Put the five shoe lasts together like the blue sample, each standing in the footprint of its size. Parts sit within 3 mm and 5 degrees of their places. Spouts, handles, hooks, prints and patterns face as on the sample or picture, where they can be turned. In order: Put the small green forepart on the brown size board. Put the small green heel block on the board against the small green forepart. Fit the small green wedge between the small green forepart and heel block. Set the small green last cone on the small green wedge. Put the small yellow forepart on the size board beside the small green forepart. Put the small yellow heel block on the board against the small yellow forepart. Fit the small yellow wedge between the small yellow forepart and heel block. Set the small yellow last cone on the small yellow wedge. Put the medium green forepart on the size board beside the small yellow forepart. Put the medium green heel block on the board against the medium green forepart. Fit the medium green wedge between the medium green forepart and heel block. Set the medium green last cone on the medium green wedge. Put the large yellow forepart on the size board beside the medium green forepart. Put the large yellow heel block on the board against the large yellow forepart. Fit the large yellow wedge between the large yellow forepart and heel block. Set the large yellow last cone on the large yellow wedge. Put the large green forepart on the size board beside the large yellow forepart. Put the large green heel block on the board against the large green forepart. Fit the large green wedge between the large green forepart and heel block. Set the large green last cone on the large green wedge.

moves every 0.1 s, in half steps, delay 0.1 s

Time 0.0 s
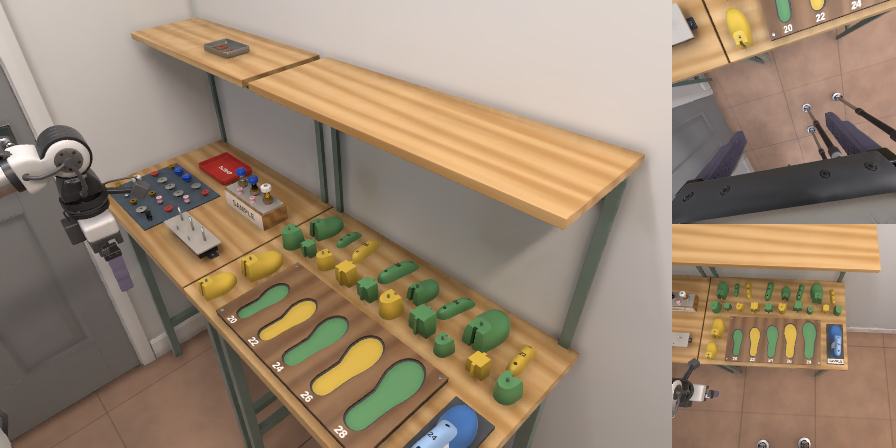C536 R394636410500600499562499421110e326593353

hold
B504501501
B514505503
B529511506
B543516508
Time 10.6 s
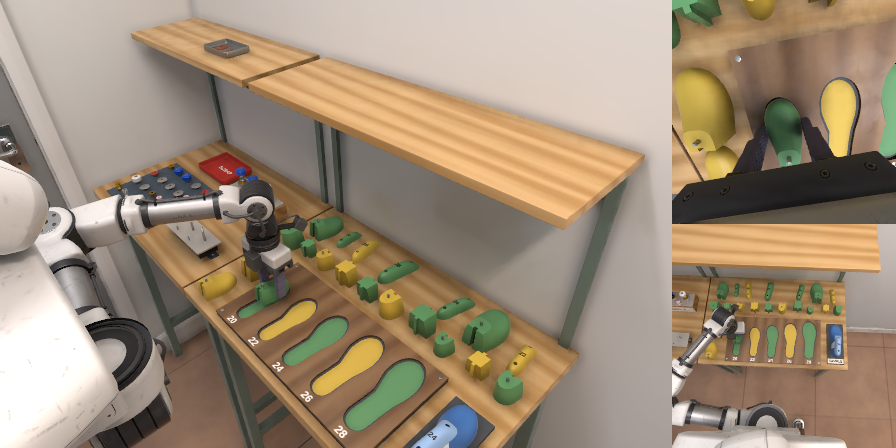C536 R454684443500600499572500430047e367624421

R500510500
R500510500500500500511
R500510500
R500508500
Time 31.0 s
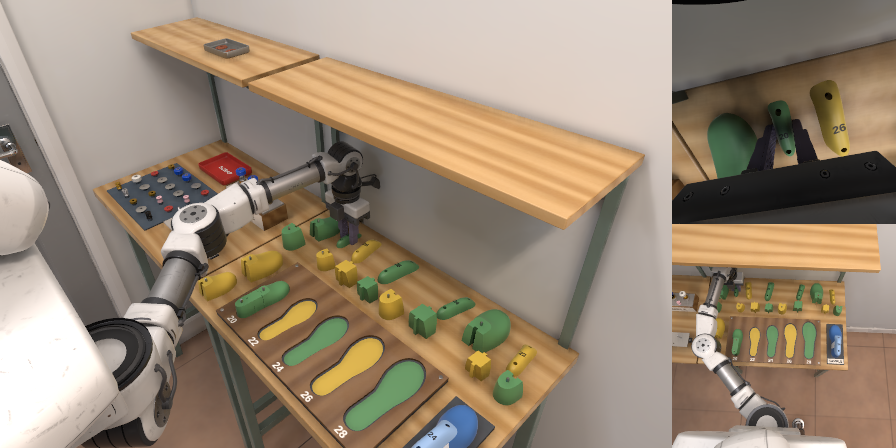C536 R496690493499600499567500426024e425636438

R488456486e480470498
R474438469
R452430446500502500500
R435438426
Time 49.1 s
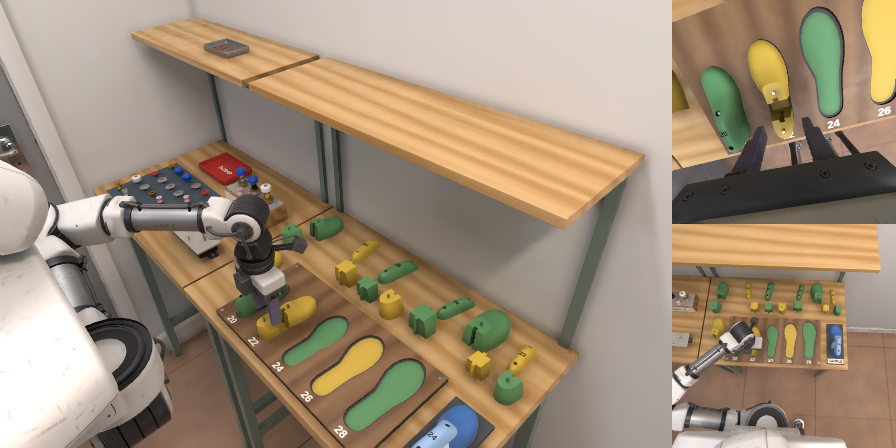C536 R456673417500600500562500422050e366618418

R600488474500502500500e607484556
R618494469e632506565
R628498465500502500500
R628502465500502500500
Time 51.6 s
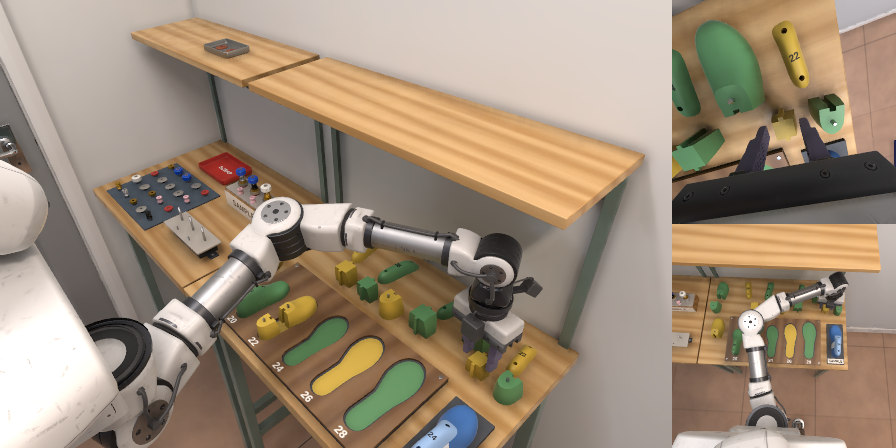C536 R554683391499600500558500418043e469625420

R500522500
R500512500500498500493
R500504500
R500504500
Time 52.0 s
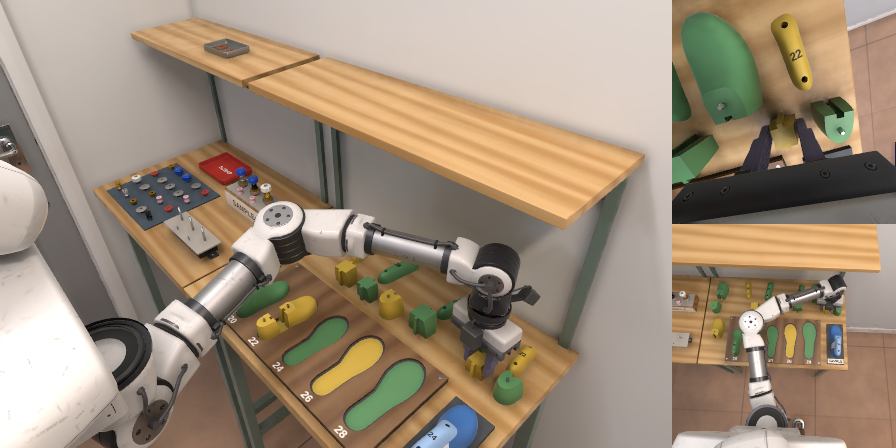C536 R554686391500600500558500419034e469627421

hold
R500504500500500500493
R500504500500500500504
R499502501
R494494503
R485484505e486484506
R461470512e459474519
R433462521e437472531
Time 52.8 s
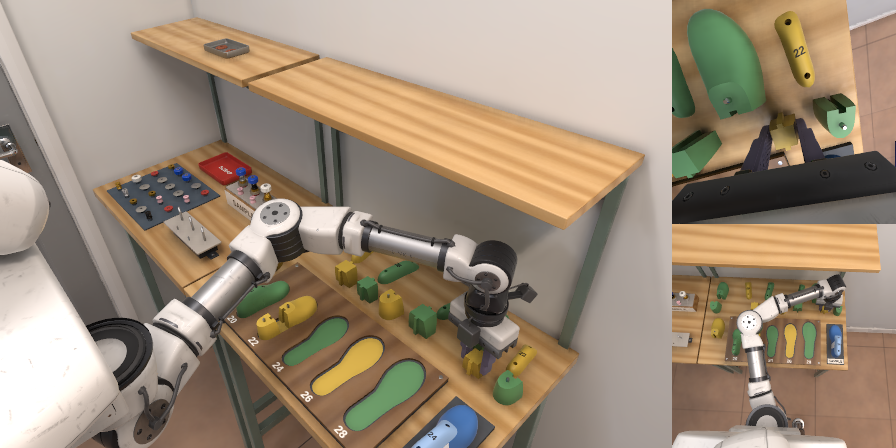C536 R550683392500600500558500419034e466624422

R404458530e410472542
R388458536e393470542
R378460541499498501500e382474539
R375460541e378482532
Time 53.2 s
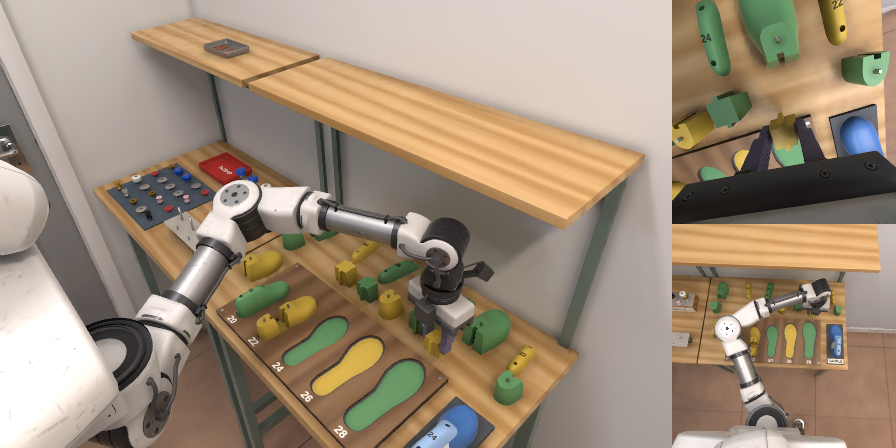C536 R529674399500600500559500419034e445618431

R376464539e375486524
R376468539500498503500e373486514
R375472541e370490506
R375476541e366498499
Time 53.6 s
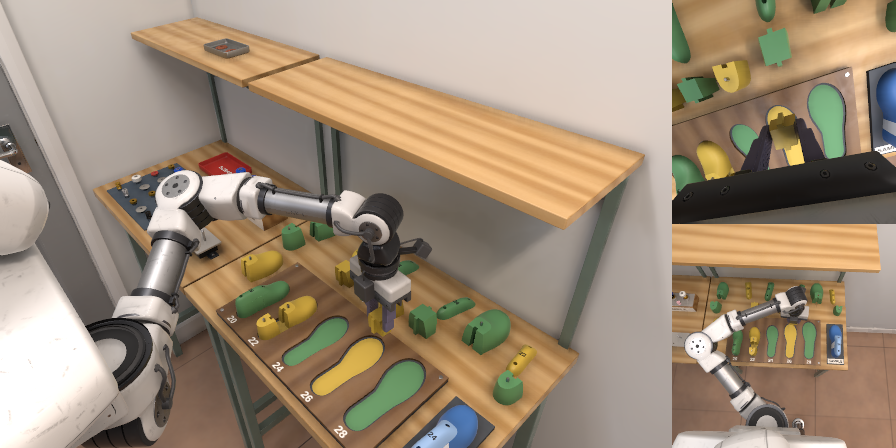C536 R504668407500600500560500420034e419616434

R375484541
R375490541
R376500539500498500500
R379510539e371530465
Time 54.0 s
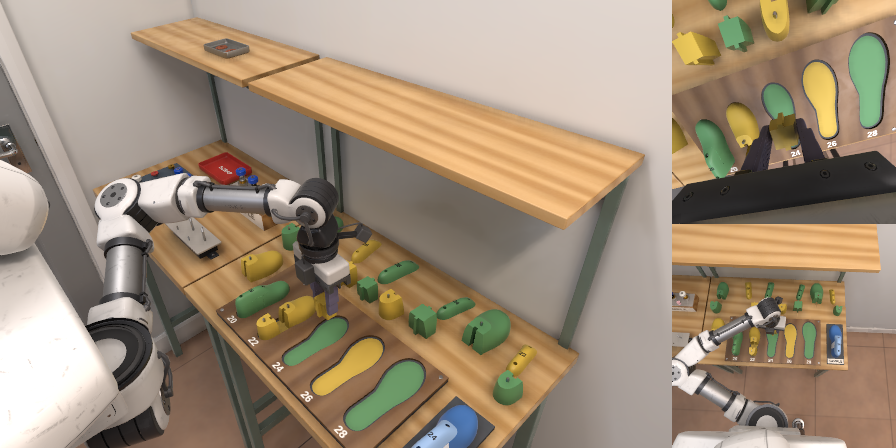C536 R478665414500600500560500420034e391620431

R395522535e387532461
R413528527
R444530518
R471524511
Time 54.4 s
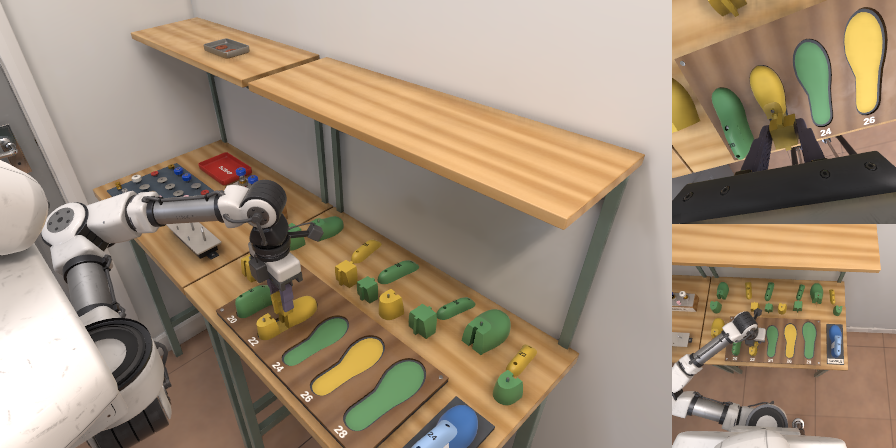C536 R460670420500600500561499420034e372627424

R490516504
hold
hold
hold
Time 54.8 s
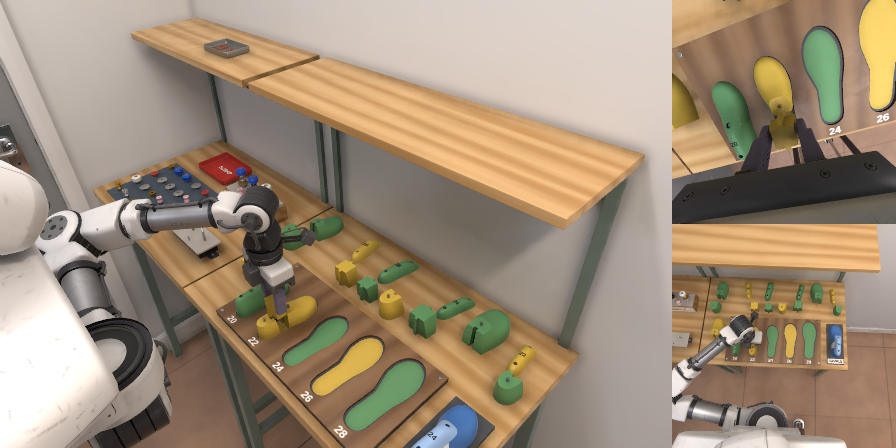C536 R459672420500600500560500420034e370628424

R503496500500498503500
hold
R503508500
R500522500
R500536500
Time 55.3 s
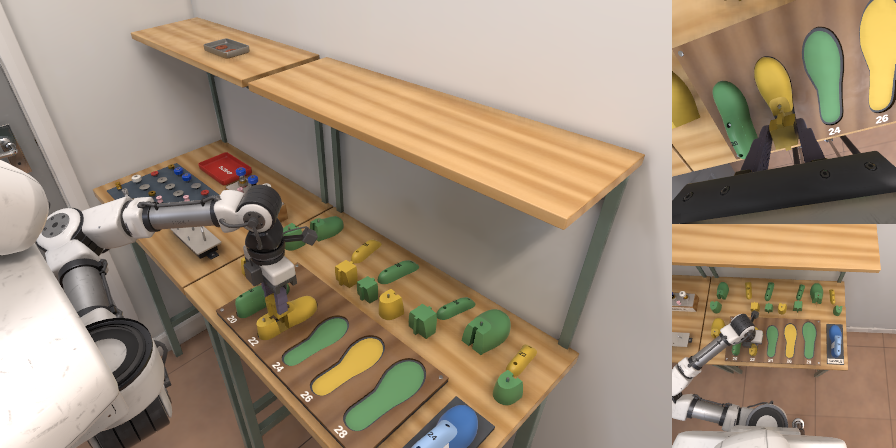C536 R460673421499600500561501421034e372628424

R500544500
R500542500
R500534500500500500510e494512500
R500522500
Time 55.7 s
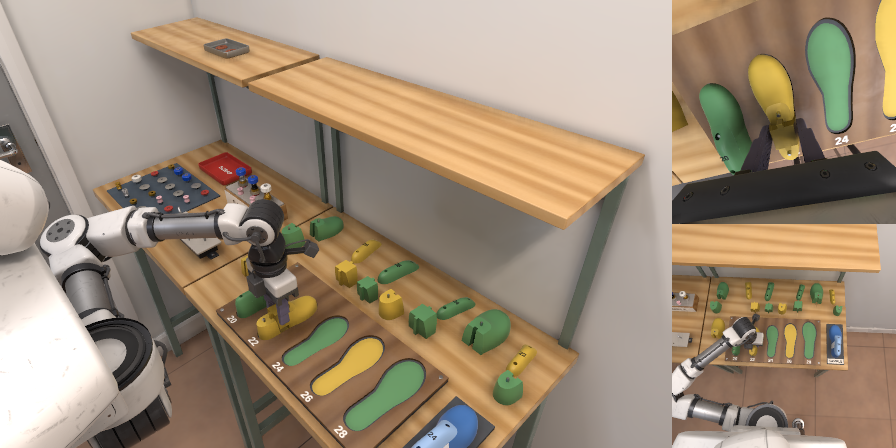C536 R460681420499600499561500421034e371632425

R499512501
hold
hold
hold
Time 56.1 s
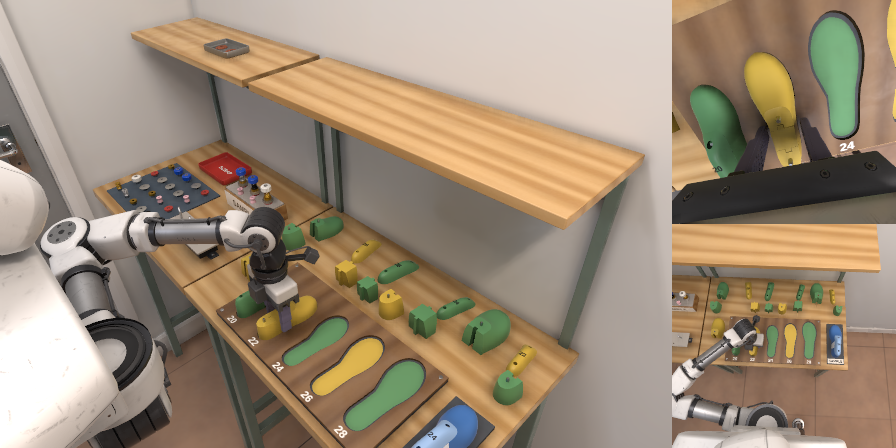C536 R459684421499600500561500421044e371633425

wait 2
R500488500
R501474499
R501464499
R504460498500500500497
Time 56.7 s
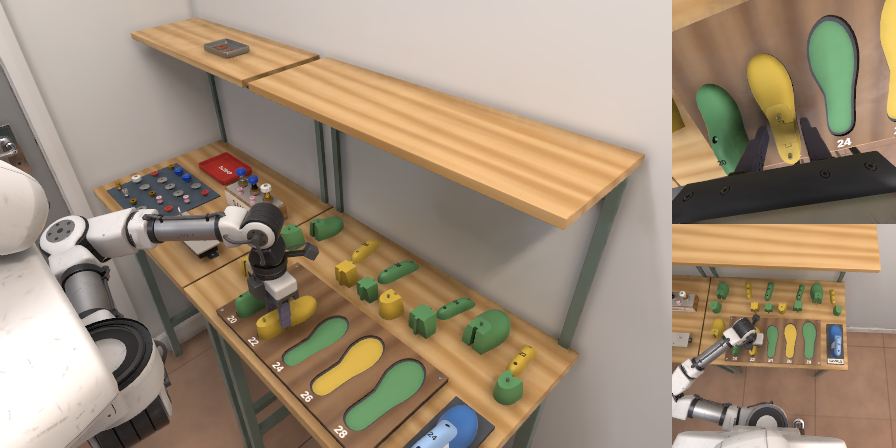C536 R460680421499600500561500421044e371632425

R520460497
R541462492500498500500
R570468484e574462530
R597474480500498500500e601460536
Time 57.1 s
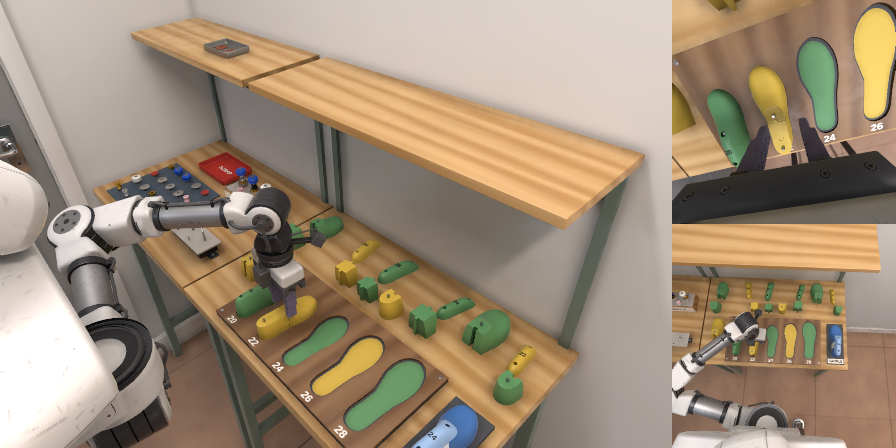C536 R467672419499600500562500421041e380625428

R615480475500496500500e621464536
R624484475e632472530
R628486473500496497500e633474520
R628488473500496497500e632478510
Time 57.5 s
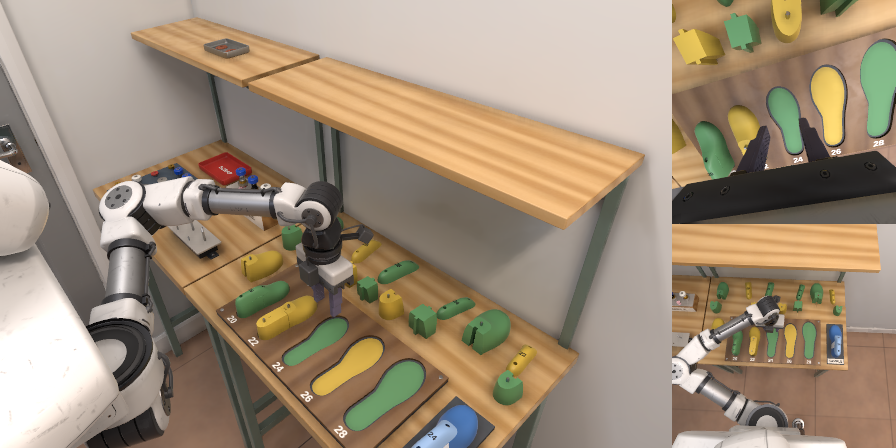C536 R492668414498600500564501423041e406619434

R627492472500496500500e629484502
R627496475500496500500e630488492
R627498475501496499500
R627500475500496497500
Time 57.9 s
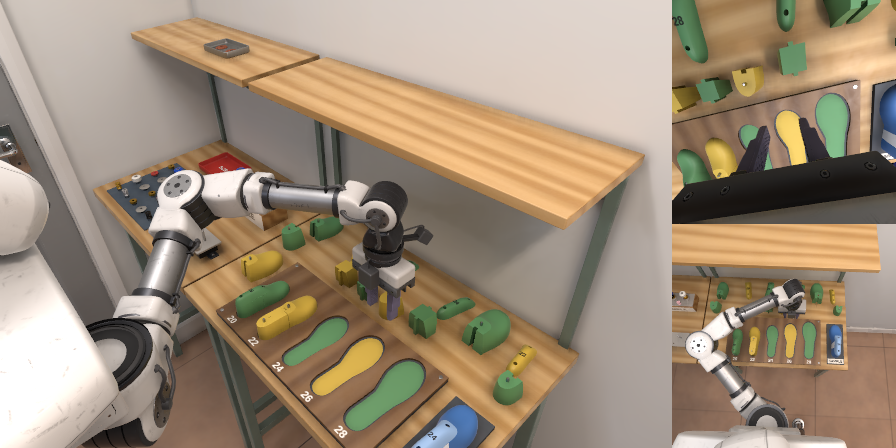C536 R518667409498600500566501425041e433616433

R628502473500496497500
R627504475501496499500e619506459
R627508475501496499500e618506449
R627512475501496499500e615510441
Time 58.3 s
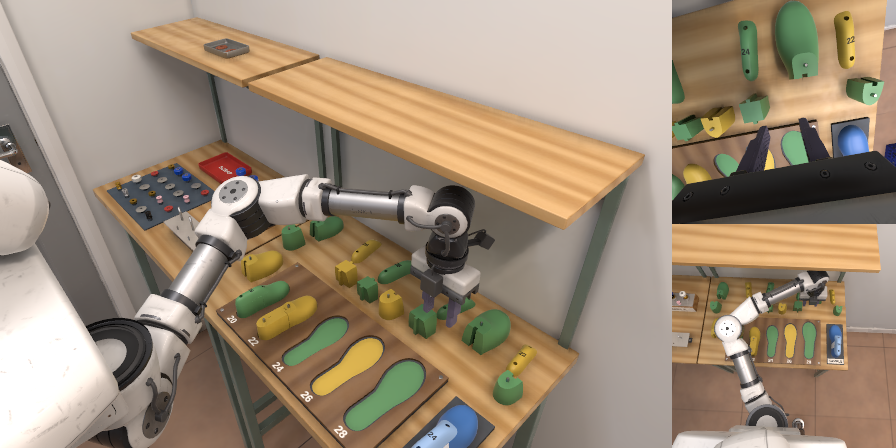C536 R544667403498600500568501427041e458617425

R627522475
R623530476501496499500
R607542481
R586548485501496499500
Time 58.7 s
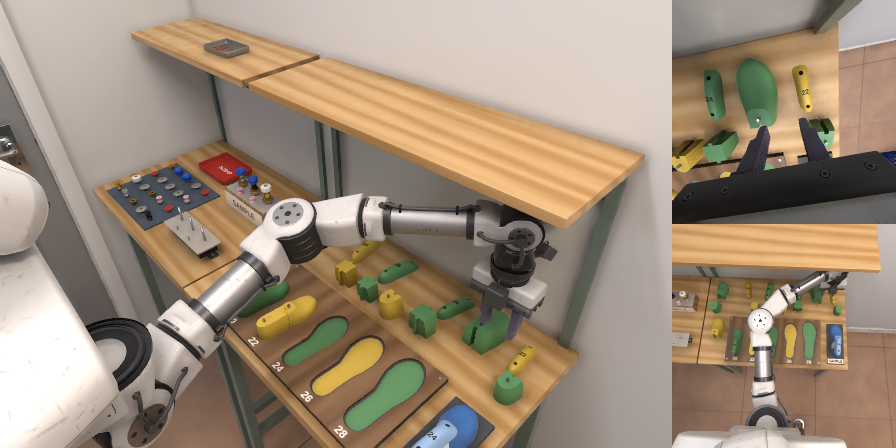C536 R568673398498600500570501429041e480623410

R555546492
R530538498
R511524503
hold
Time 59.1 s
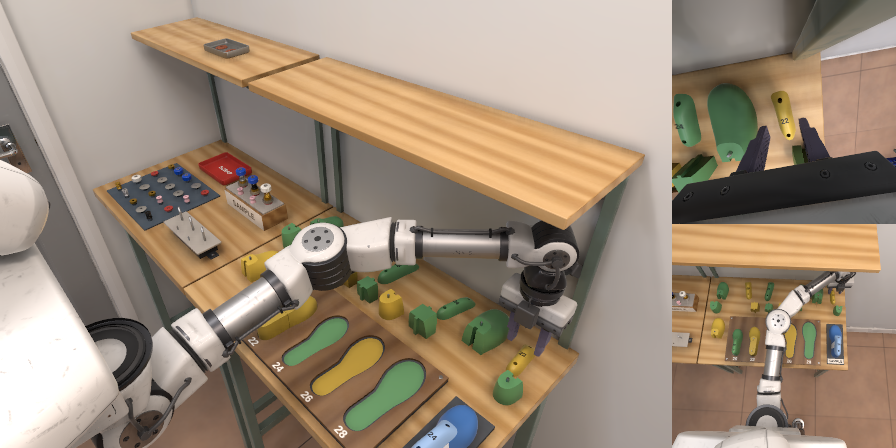C536 R576680397498600500571501429041e487628404

hold
hold
R499522499499500499496e496504507
R497544497499502499500e495514511
R497548500e496518510
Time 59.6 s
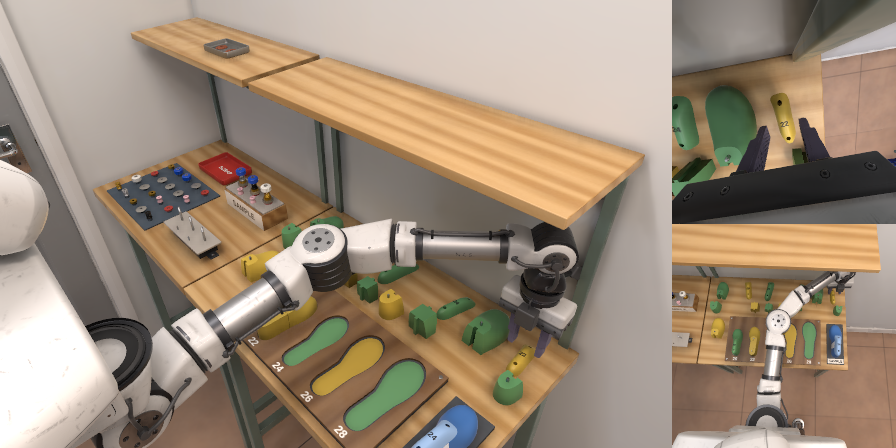C536 R576683397499600500571500429041e487629405

R500536500
R500522500500500500496
R499514499
R500506500500500500496
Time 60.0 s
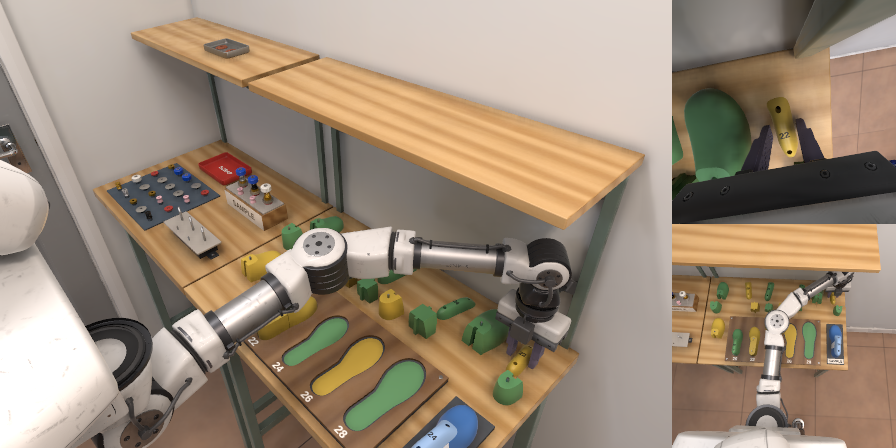C536 R576690397499600500570500429033e486632406

hold
R501500499500500500496
hold
R500500500500500500496
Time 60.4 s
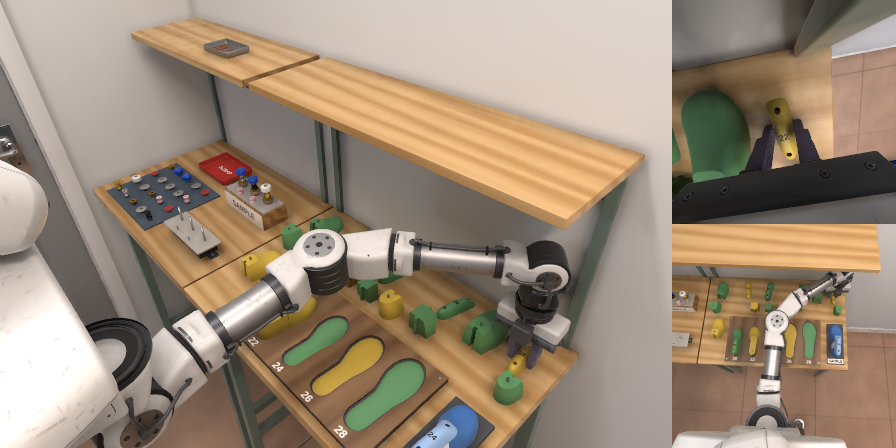C536 R576690397499600500570500429027e487632406

hold
R500500500
R500498500
R500490500
R500480500
R500464500
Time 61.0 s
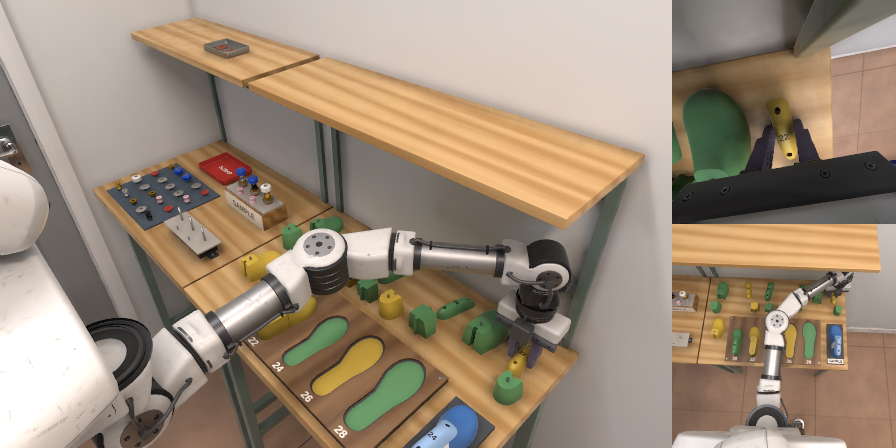C536 R576688397499600500570500429027e486631406

R496452499
R480442503
R461440509500502500500e465460528
R430444516
